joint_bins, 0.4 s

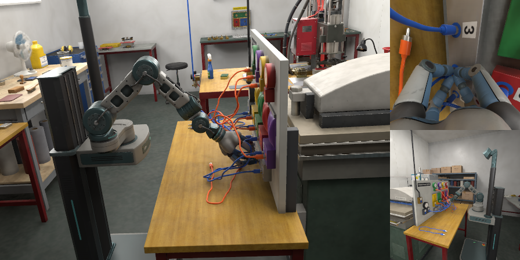R joints 94 -98 42 105 3 -18 49, 639 -144 879, 78 0 -63, 44 -71 55, 4, tips 0 -17 155, 9 0 157, 0 6 157, -16 0 154. Torso joints 581. Base. Camera 523 -1461 1522, -8 93 -36, 100 6 -7

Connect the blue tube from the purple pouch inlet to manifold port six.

128 128 128 129 128 128 128 0 128 128 128 128 128 128 128 128 128 128 128 128 128 128 128 128
